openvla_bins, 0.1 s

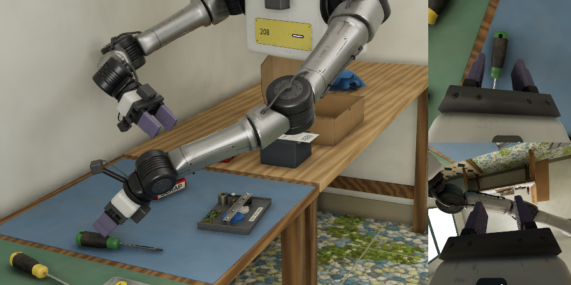R -120 -39 1648, 69 68 -25, 56 -28 78, 50. L -231 174 1561, -64 64 43, 29 -32 90, 50. Base. Camera 707, -5 -95 -31

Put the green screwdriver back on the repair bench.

128 128 128 128 128 128 136 129 136 130 128 127 128 118 128 128 128
